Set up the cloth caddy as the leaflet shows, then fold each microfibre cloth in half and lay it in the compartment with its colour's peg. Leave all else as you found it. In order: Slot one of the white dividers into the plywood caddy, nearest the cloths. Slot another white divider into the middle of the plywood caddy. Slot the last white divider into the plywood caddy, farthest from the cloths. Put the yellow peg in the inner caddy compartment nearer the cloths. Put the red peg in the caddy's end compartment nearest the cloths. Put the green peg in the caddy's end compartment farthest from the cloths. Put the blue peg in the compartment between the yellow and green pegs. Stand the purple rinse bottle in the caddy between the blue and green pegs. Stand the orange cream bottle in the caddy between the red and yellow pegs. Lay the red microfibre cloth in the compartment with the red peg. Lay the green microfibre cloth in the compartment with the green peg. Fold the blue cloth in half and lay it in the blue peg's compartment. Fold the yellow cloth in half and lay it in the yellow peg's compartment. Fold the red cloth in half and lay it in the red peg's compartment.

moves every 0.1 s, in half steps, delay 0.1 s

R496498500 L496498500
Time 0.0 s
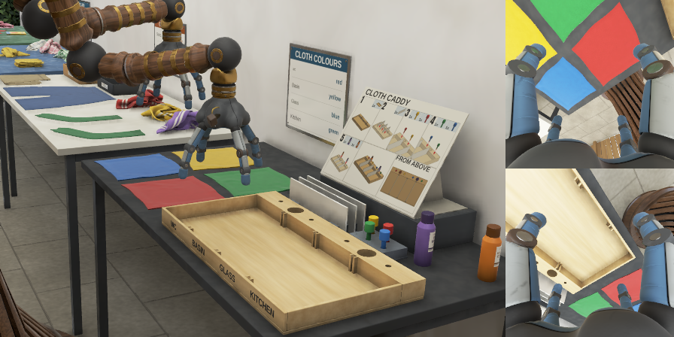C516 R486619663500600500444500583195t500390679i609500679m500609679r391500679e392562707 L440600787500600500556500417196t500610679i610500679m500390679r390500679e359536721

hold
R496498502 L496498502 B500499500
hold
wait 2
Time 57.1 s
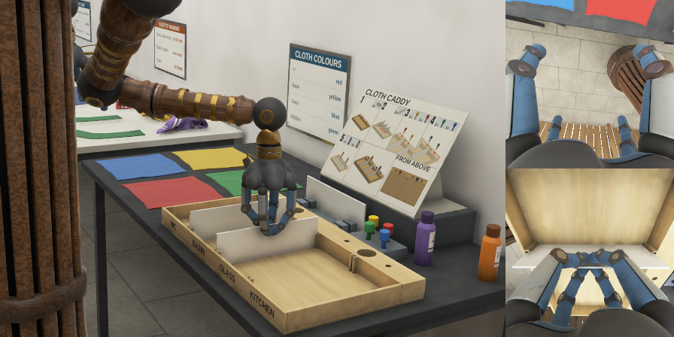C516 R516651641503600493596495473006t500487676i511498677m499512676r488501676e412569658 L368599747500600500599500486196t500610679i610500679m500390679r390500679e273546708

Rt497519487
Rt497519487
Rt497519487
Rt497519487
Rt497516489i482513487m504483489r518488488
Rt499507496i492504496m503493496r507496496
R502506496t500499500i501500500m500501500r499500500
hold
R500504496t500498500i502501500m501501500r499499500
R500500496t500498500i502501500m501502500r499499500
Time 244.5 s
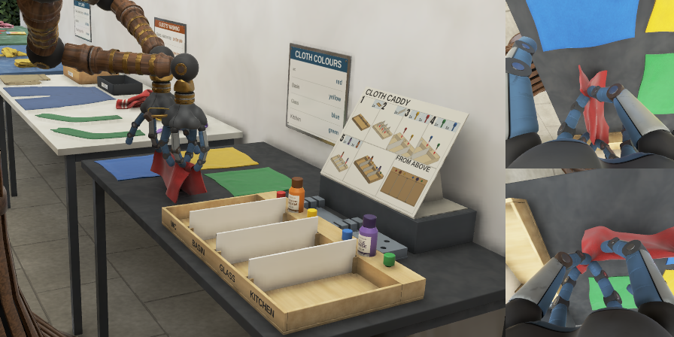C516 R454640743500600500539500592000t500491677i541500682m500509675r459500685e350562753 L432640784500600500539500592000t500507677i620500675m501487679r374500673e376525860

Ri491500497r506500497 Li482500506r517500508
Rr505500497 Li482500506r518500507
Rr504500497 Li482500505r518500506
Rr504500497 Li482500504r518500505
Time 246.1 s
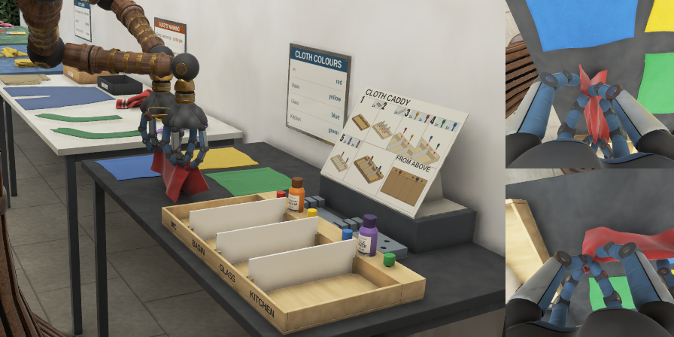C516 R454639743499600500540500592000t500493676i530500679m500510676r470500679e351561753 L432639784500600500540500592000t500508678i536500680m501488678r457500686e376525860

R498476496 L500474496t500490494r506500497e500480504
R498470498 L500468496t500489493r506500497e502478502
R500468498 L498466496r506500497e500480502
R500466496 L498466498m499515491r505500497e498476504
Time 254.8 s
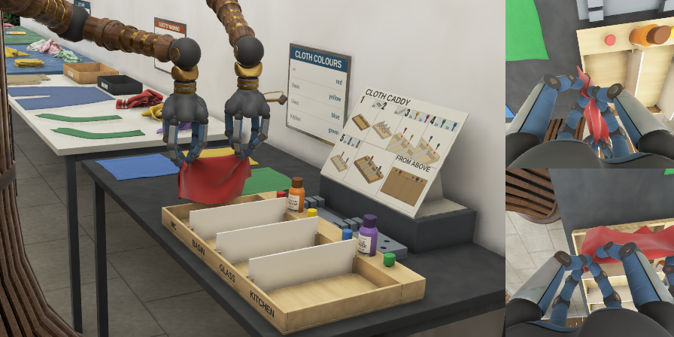C516 R459623696500600500592500461000t500493676i530500679m499510676r470500679e371541751 L500623719500600500592499461000t500507676i530500679m500487678r470500679e458509804

hold
Ri497500500r503500500
Ri494500500r506500500
hold
Ri494500500r506500500
Ri494500500r506500500
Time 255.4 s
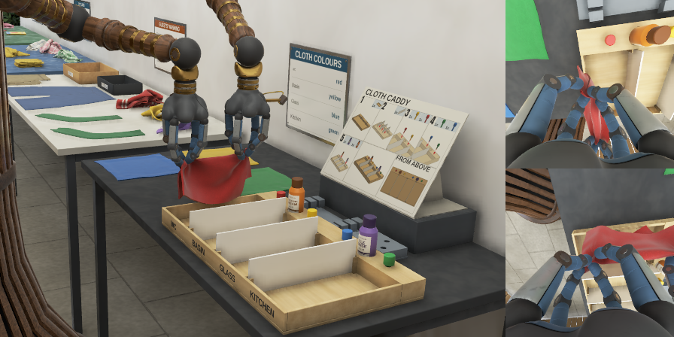C516 R459623696500600500592500461000t500493676i526500679m499510676r474500679e371541751 L500623719500600500592499461000t500507676i530500679m500487678r470500679e458509804

hold
hold
hold
hold
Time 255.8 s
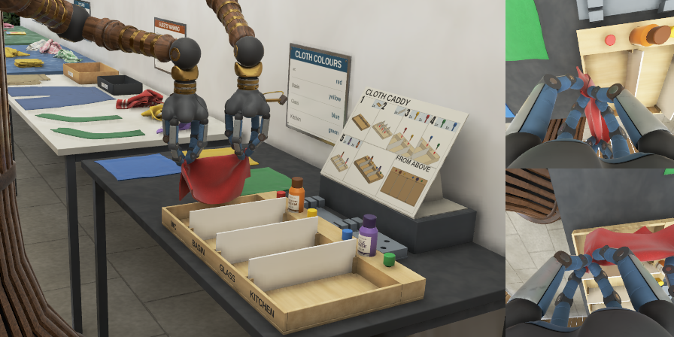C516 R459623696500600500592500461000t500493676i521500679m499510676r479500679e371541751 L500623719500600500592499461000t500507676i530500679m500487678r470500679e458509804

hold
Li493500500r508500500
hold
Li493500500r508500500
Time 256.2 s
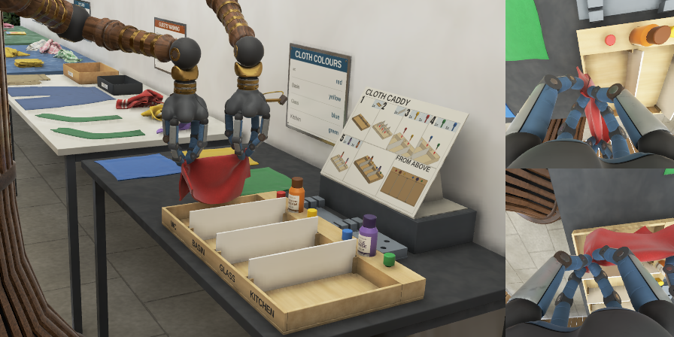C516 R459623696500600500592500461000t500493676i521500679m499510676r479500679e371541751 L500623719500600500592499461000t500507676i529500679m500487678r471500679e458509804

Li494500500r506500499
hold
hold
hold
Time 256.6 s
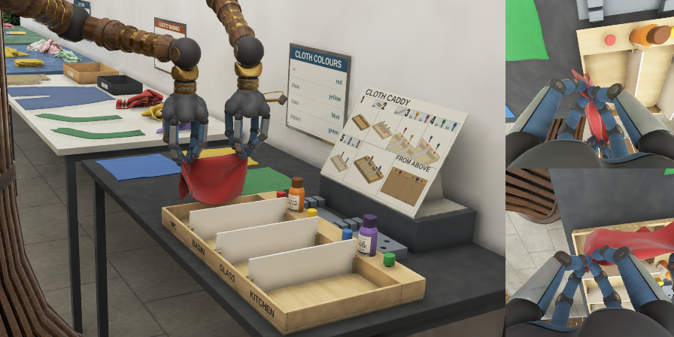C516 R459623696500600500592500461000t500493676i521500679m499510676r479500679e371541751 L500623719500600500592499461000t500507676i521500680m500487678r479500679e458509804

hold
hold
hold
R496500500 L496500502500500502500
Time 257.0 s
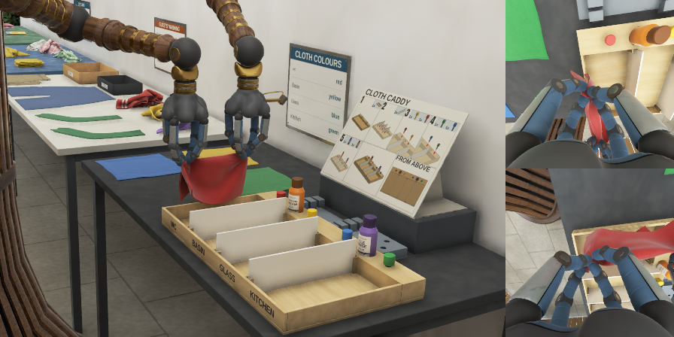C516 R459623696500600500592500461000t500493676i521500679m499510676r479500679e371541751 L500623719500600500592499461000t500507676i521500680m500487678r479500679e458509804

R492502505 L495502507
R489506513 L489506513
R486508519 L484508520
R480512524 L480510524
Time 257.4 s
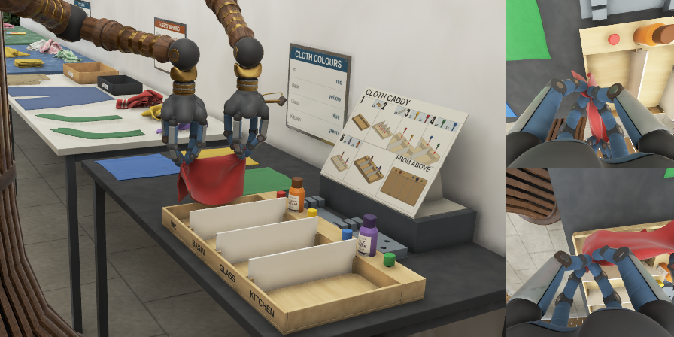C516 R458625698500600500592500461000t500493676i521500679m499510676r479500679e369541751 L499625721499600500592500461000t500507676i521500680m500487678r479500679e458510805

R478512526 L480512526
R479512528 L481512528
R481512530500500502500 L479512528e492502519
R479514528 L481512528
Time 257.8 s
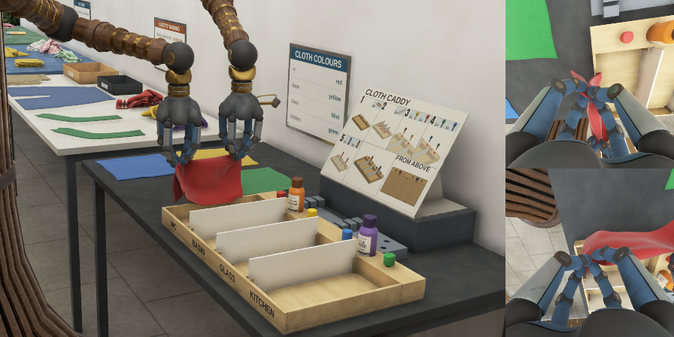C516 R454628705500600500592500461000t500493676i521500679m499510676r479500679e362542752 L495628728500600500592500461000t500507676i521500680m500487678r479500679e456511811

R478514526 L481512528
R479512528 L479514528
R481512530 L479512528
R480516526 L480516526
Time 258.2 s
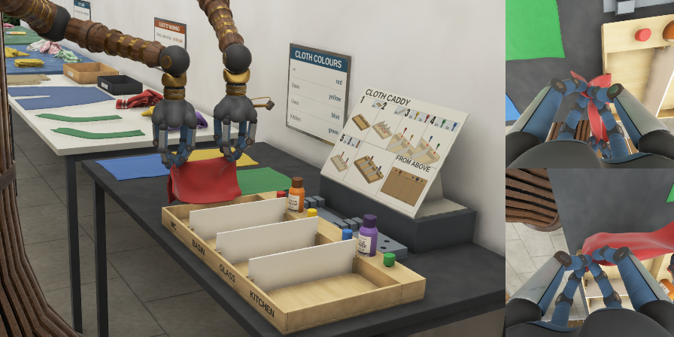C516 R450631712499600500592500461000t500493676i521500679m499510676r479500679e356542753 L491631735500600500592500461000t500507676i521500680m500487678r479500679e453511817

R482522522 L484520524
R489528513 L489528513
R496532502 L496532502e503518492
R503532488500500498500 L503532490
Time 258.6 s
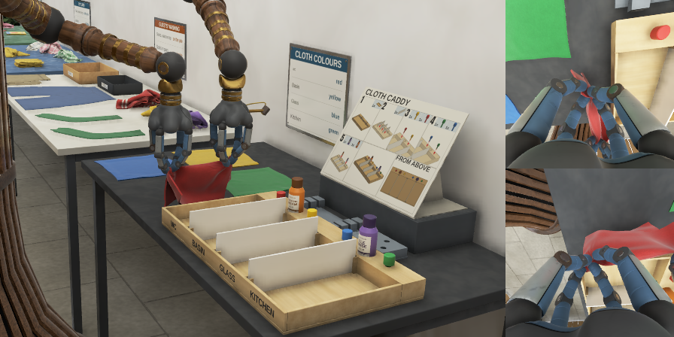C516 R447637716499600500592500461000t500493676i521500679m499510676r479500679e352543752 L488637739499600500592500461000t500507676i521500680m500487678r479500679e451514821

R508528479498500498500 L508528479498500498500
R511520473496500496500 L509520473496500496500
R513514471496500496500 L513512471496500496500
R513512469494500497500e518514494 L515510468493500495500
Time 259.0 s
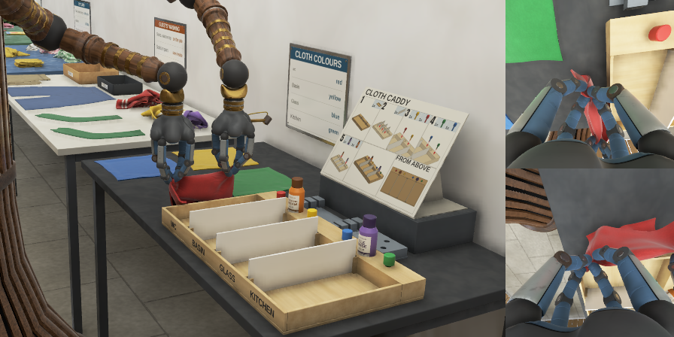C516 R449642712501600497592498461000t500493676i521500679m499510676r479500679e353548751 L491642735501600498592499461000t500507676i521500680m500487678r479500679e452518818

R515508466493500495500 L515510466493500495500
R515506466493500495500 L515508468493500495500
R515508466493500495500 L515506466491500495500
R515510466491500495500 L515506466491500495500
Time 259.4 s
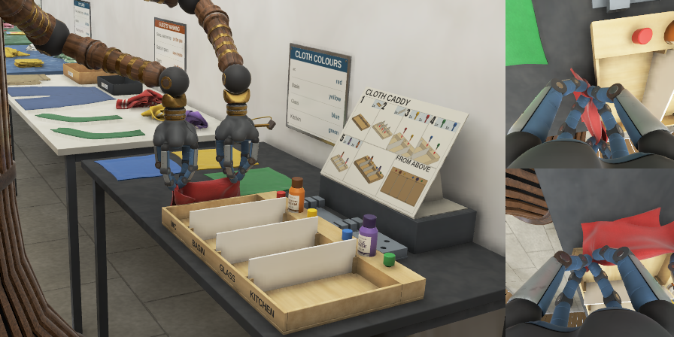C516 R453645705504600492592493461000t500493676i521500679m499510676r479500679e356551749 L495645727504600492592494461000t500507676i521500680m500487678r479500679e453522814

R515508466491500495500 L515508468493500495500e506514481
R515508468493500495500 L515510468493500495500
R515510466494500497500 L513510467491500495500
R515510466492500497500 L515510466491500495500
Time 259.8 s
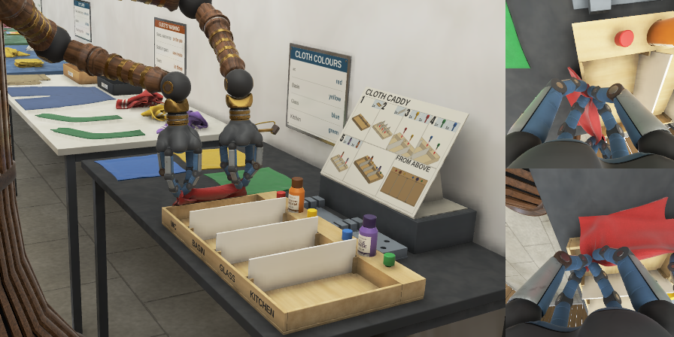C516 R457647697507599487592488462000t500493676i521500679m499510676r479499679e357556747 L499647720507599487592488462000t500507676i521500680m500487678r479500679e454526811

R515512468491500495500 L515510468491500495500
R513512469491500495500 L513510469491500495500
R513512469491500495500 L513512469491500495500
R515512468491500495500 L515510468491500495500
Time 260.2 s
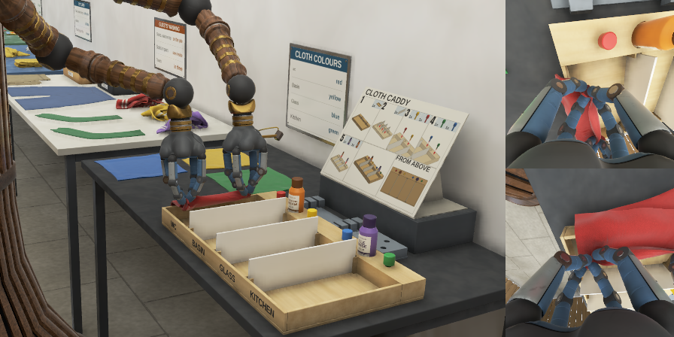C516 R461650690510597480591483462000t500493676i521500679m499510676r479499679e359561744 L502650713510598481591483463000t500507676i521500680m500487678r479500679e454531809

R515512468493500495500 L515510468493500495500
R513510471493500495500 L513510473493500495500
R510508475493500495500 L510510477493500495500e501514488
R506506483496500496500 L506506483496500496500
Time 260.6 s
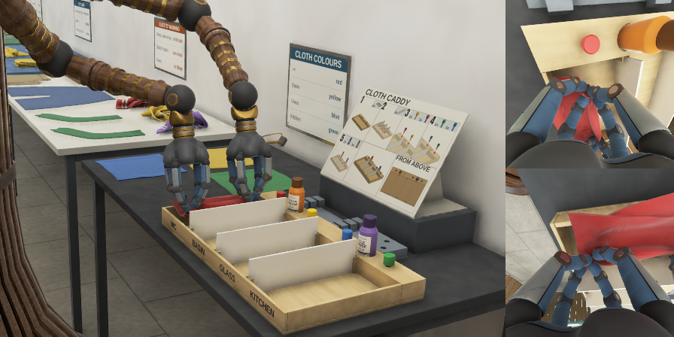C516 R465653684514596475590478464000t500493676i521500679m499510676r479500679e360566741 L506653707513596475591478464000t500507676i521500680m500487678r479500679e454535806

R503504488498500498500 L503502488
L499500494498500498500
hold
hold
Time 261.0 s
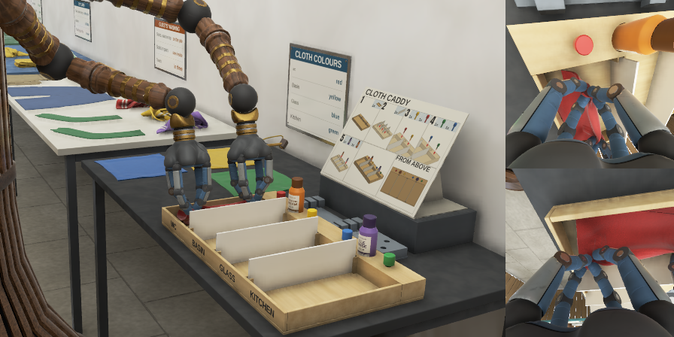C516 R466654682515595473590476464000t500493676i521500679m499510676r479499679e360567740 L507654705514595473590476464000t500507676i521500680m500487678r479500679e454536804

hold
hold
R500500496 L500498496
R499500494498500498500 L499500494498498498500
R501502492 L501502492
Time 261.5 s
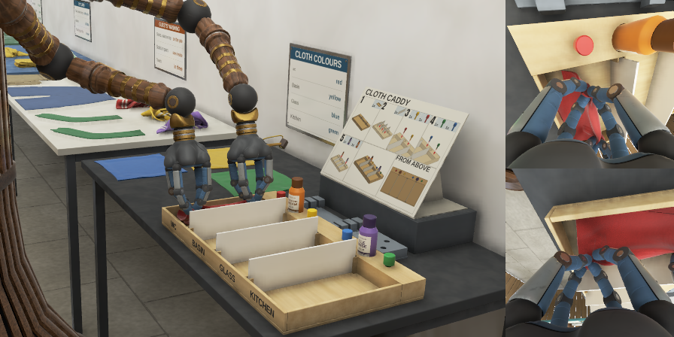C516 R466654682515595473590476464000t500493676i521500679m499510676r479499679e360568740 L507654705515595473590476464000t500507676i521500680m500487678r479500679e454537804

R501504492498500498500 L501502492498500498500
R503504490 L503502490
R503504490498500498500 L503504490498500498500
R503504490e508502499 L501504490
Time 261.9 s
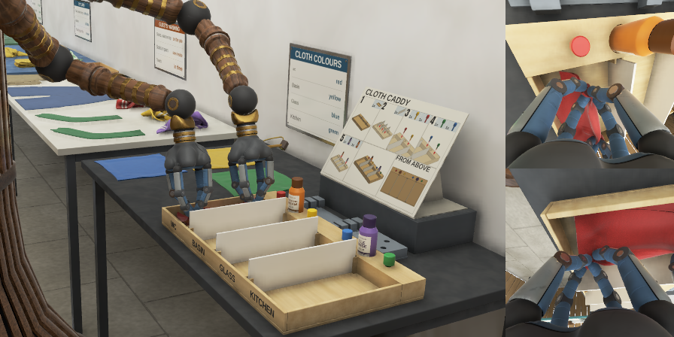C516 R467654680516594471590474464000t500492676i521500679m499510676r479499679e360569739 L508654703516595472590474465000t500507676i521500680m500487678r479500679e454538804

R501504490498500498500e508500499 L501502490498500498500
R503502492498500498500 L503502490
R503502492498500498500 L503504490498500498500
R503504490498500498500 L503504490496500498500
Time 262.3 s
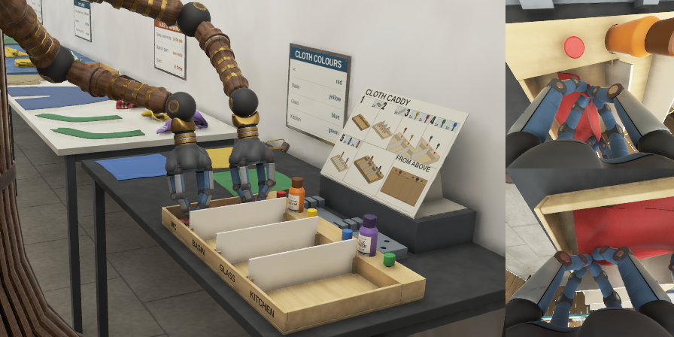C516 R468655678517594470590473465000t500492676i521500679m499510676r479499679e361569739 L509655701516594470590473465000t500507676i521500680m500487678r479500679e454539803

R501504490498500498500 L503502490
R501504490498500498500 L501502490498500498500
R503504490498500498500 L501502490
R503502490498500498500 L503502490498500496500
